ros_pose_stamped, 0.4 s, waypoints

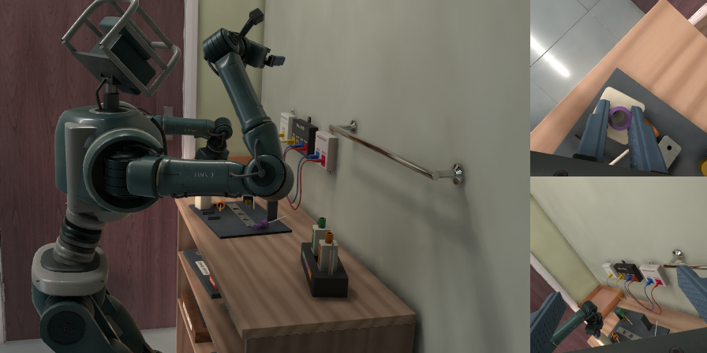R 370 -66 607, 61 79 -7, 74 -60 -31, 110. L 373 598 126, -22 38 -90, 86 51 0, 19. Base. Camera -46 -1569 689, 28 93 -24, 96 -27 5
right_pose: {position: {x: 0.3702, y: -0.0657, z: 0.6065}, orientation: {x: -0.700, y: -0.213, z: -0.557, w: 0.393}}
right_gripper: {position: 0.1100}
left_pose: {position: {x: 0.3726, y: 0.5982, z: 0.1258}, orientation: {x: -0.485, y: -0.846, z: -0.112, w: 0.194}}
left_gripper: {position: 0.0191}
base: {forward: 0.0000, left: 0.0000, turn_left: 0.000}

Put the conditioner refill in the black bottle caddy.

right_pose: {position: {x: 0.3701, y: -0.0657, z: 0.6065}, orientation: {x: -0.700, y: -0.213, z: -0.557, w: 0.393}}
left_pose: {position: {x: 0.3742, y: 0.5937, z: 0.1515}, orientation: {x: -0.497, y: -0.838, z: -0.113, w: 0.193}}
left_gripper: {position: 0.0152}
base: {forward: -0.0001, left: 0.0001, turn_left: 0.000}
